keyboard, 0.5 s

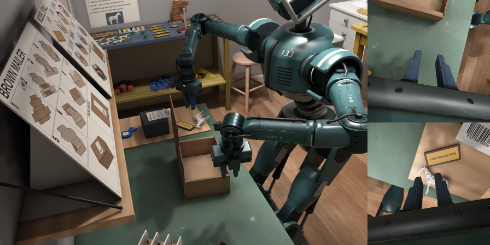R -36 758 1382, 0 100 0, -77 0 64, 22. L 80 724 870, -4 97 25, 99 0 14, 26. Base. Camera 884, -4 52 85, 100 9 0

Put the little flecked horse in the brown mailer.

R> d15 f19 w23 q29 z28
